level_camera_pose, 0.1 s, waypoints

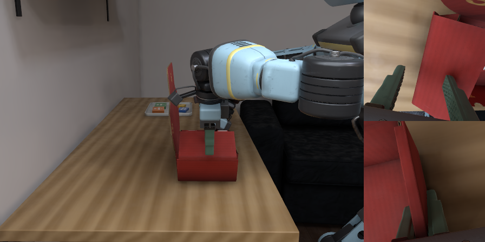R 65 380 1176, -44 90 2, 4 0 100, 9. L 66 287 916, 1 97 23, 4 -23 97, 52. Base. Camera 404, 0 24 97, 100 1 0
R516595544456590502504500600009 L516572479501597523504477597052 B500500500

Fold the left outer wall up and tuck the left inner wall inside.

R516596544456590502504500600007 L517573488501600509505491600052
